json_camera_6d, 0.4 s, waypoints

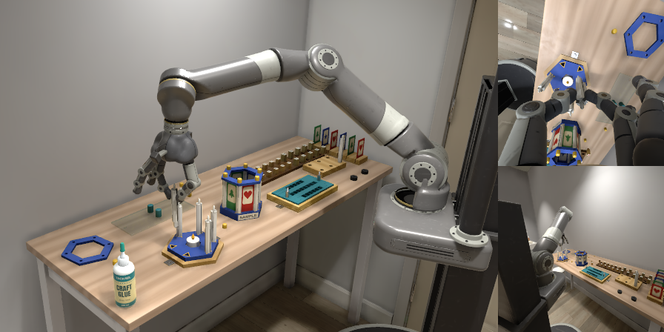R -193 70 1320, -9 90 43, -89 -26 37, 10, tips 0 -18 174, 30 95 176, 0 15 177, -30 95 176. Base. Camera 788, 4 -91 -40
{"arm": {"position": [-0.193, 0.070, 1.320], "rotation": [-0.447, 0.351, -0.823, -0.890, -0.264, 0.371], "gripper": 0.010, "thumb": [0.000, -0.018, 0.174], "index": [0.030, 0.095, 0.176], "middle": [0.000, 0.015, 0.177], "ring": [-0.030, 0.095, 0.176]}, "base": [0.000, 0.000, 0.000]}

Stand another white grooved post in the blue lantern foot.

{"arm": {"position": [-0.203, 0.113, 1.336], "rotation": [-0.415, 0.345, -0.842, -0.904, -0.264, 0.337], "gripper": 0.000, "thumb": [0.000, 0.006, 0.162], "index": [0.030, 0.094, 0.176], "middle": [0.000, -0.022, 0.156], "ring": [-0.030, 0.095, 0.176]}, "base": [0.000, 0.000, 0.000]}
